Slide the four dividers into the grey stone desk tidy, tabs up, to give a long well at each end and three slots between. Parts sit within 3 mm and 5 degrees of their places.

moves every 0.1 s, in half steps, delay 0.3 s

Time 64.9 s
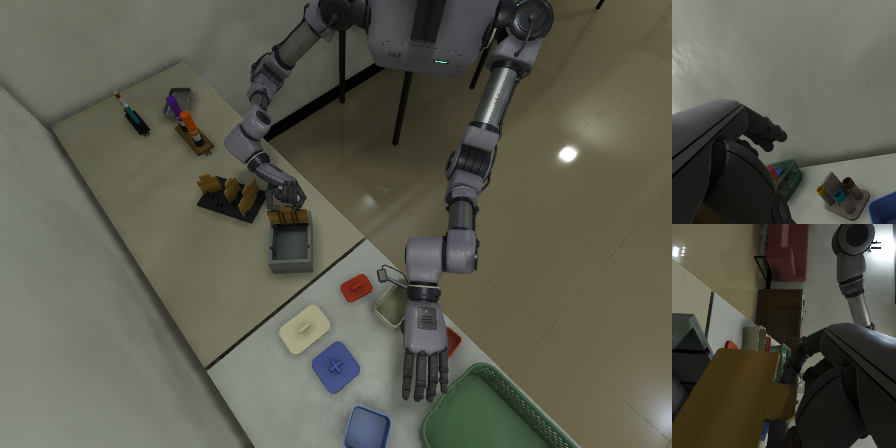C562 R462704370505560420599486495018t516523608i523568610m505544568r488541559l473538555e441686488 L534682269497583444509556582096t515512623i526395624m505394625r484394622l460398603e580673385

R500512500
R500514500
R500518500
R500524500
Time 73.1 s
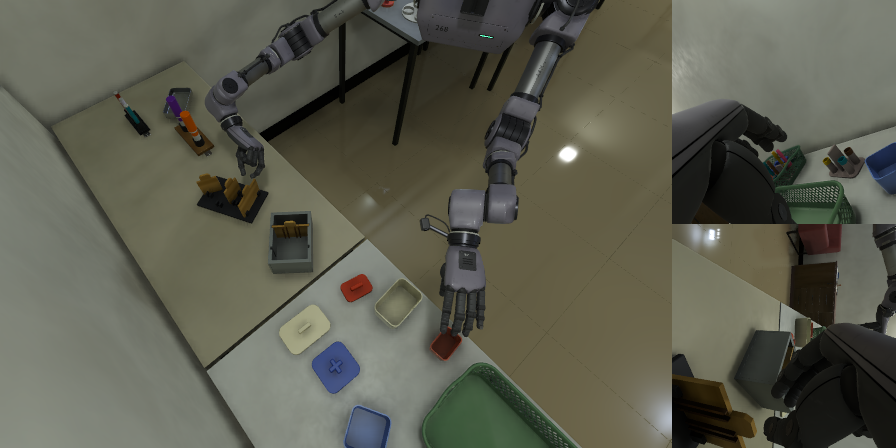C562 R429714412483568429597501477018t515531624i522563625m505563625r489540566l473537559e464671509 L556682298493583444515556582096t515512623i526395624m505394625r484394622l460398603e610673410

hold
hold
hold
R495510489
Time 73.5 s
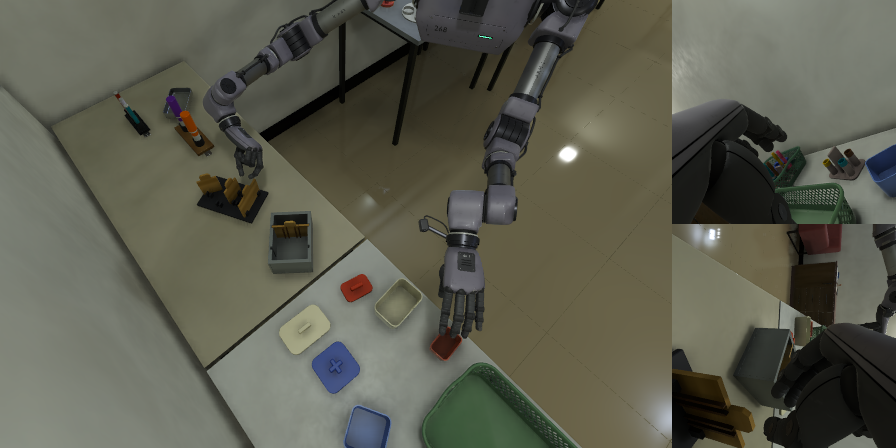C562 R428713411483568429597501477018t515531624i522563625m505563625r489540566l473537559e464671509 L555682297493583444515556582096t515512623i526395624m505394625r484394622l460398603e610673409

R492520480
R491528471
R490530474
R492530481
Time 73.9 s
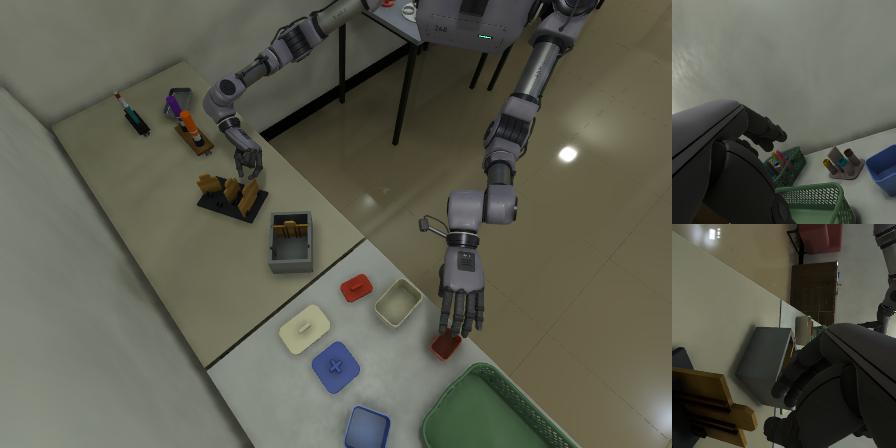C562 R427715410483568429597501478018t515531624i522563625m505563625r489540566l473537559e464671507 L555682297493583444515556582096t515512623i526395624m505394625r484394622l460398603e610673410

R497528490t500501500m500498500
R499526496t500505500i500496500m500495500
R500524500m500495500
R500514500t500504500i500496500m500494500
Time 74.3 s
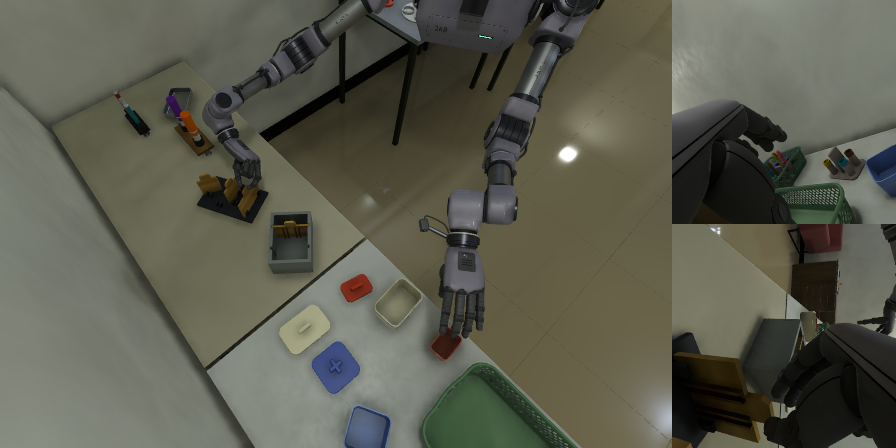C562 R425720405483568429597501478018t515531624i522563625m505563625r489540566l473537559e467674497 L556682297493583444515556581096t515512623i526395624m505394625r484394622l460398603e610673410

Rt500504500i500496500m500494500
Rt500504500i500496500m500494499
Rt500504500i500496500m500495499
Rt500499500i500496500m500499499
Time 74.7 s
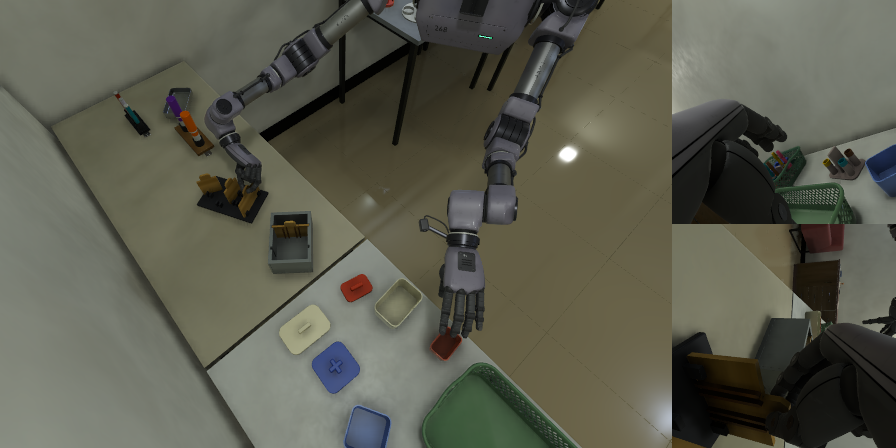C562 R425725405483568429597501478007t515536624i521559625m505557626r489540566l473537559e468675495 L555682297493583444515556582096t515512623i526395624m505394625r484394622l460398603e610673410

Rt500503499i500499500m500498499
R500496500t501509497i500498499m500496498r500500499l500500499
R500482500t502515495i500496498m500494497r500500497l500500498
R500464500t502516494i500494497m500493496l500500497
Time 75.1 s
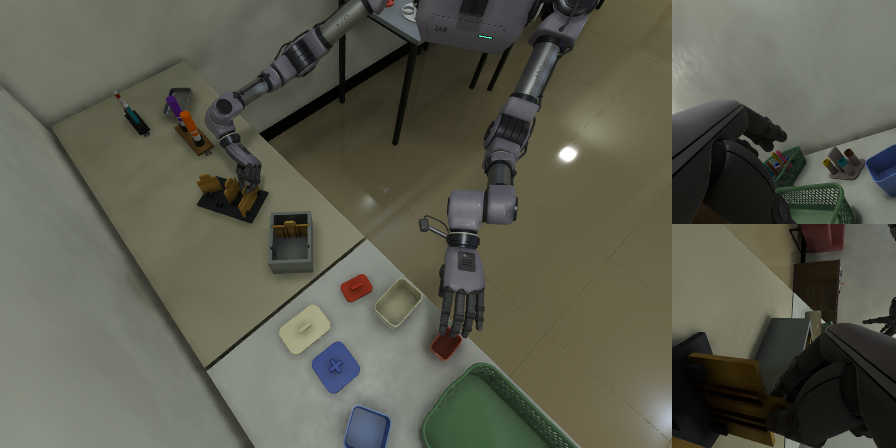C562 R425725405483568429597501477004t515535625i521555626m505554625r489540566l473537559e468675495 L555682297493583444515556582096t515512623i526395624m505394625r484394622l460398603e610673410

R499438498500502500500t501515495r500500497
R503418495500504500500r500500497l500500498
R514412483500510500500m500493497l500500498
R525416471499518498500r500500497l500500498
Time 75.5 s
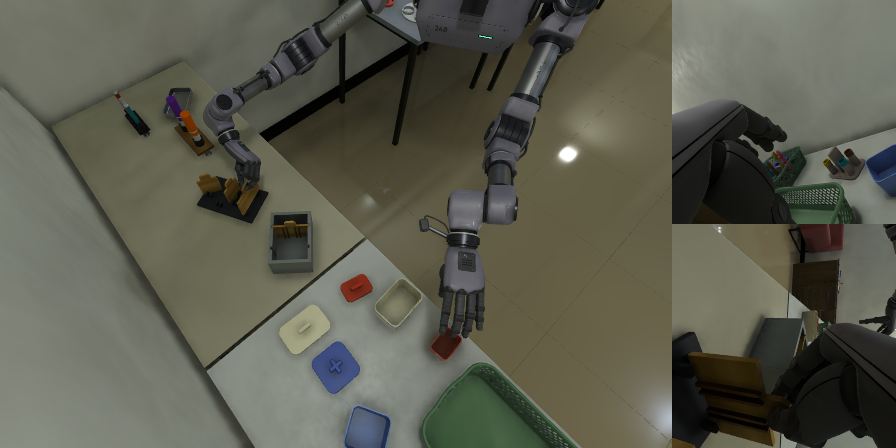C562 R426719405483568429597501477001t515538624i521555625m505554625r489540563l473537557e467674496 L556682297493583444515556582096t515512623i526395624m505394625r484394622l460398603e610673410

R537430457499528498500
R543450449500532500500r500501497l500501498
R547468443498536501500
R549480441498538501500
